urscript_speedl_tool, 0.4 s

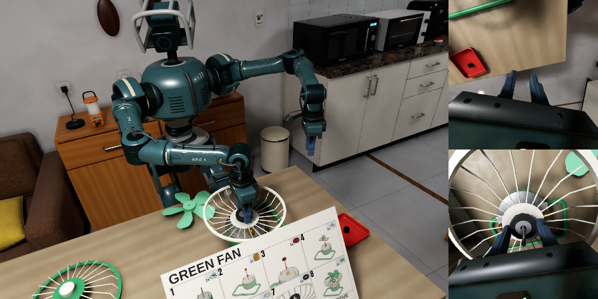R 6 640 668, 0 100 0, -30 0 95, 52. L 258 563 885, 0 100 0, 6 0 100, 28. Base. Camera 759, -4 52 85, 100 9 0

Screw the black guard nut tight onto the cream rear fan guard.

speedl(in_tool([0.000, 0.000, 0.000, 0.00, 0.00, -1.25]), a=5) # right
rq_move(108) # right
speedl(in_tool([0.000, 0.000, 0.000, 0.00, 0.00, 0.00]), a=5) # left
rq_move(189) # left
set_base([0.000, 0.000, 0.000])
